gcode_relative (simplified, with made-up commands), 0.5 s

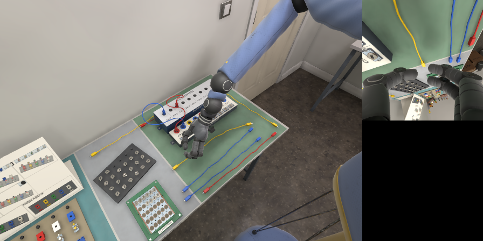R 596 -338 81, 36 44 -82, -51 83 22, 21, tips 0 -22 159, 15 21 161, -15 21 160. Base. Camera 494 119 921, 15 -60 -79, -98 -20 -4

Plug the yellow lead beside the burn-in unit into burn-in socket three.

G91 G1 X21.1 Y20.2 Z-39.6 A0.0 B0.0 C0.0 S20.9
M100 (base) -0.1 -0.1 -0.1
